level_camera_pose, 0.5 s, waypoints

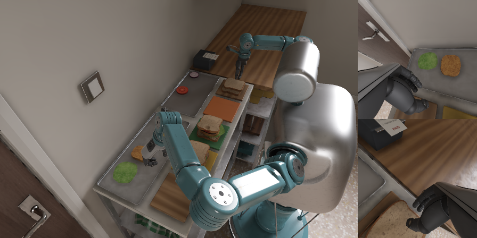R 311 811 1135, -23 86 -45, 38 51 77, 28, tips 15 25 124, 21 68 125, 4 68 126. L -104 726 512, 25 94 23, 88 -32 35, 30, tips 15 -24 125, 21 -69 125, 4 -70 126. Base. Camera 864, -3 71 70, 100 4 0
R578703534477586455538551577028t500500500i500500500m500500500 L474682378525594523588468535030t500500500i500500500m500500500 B500500500

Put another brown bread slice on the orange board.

R577707532478587456539549578028 Li500500501
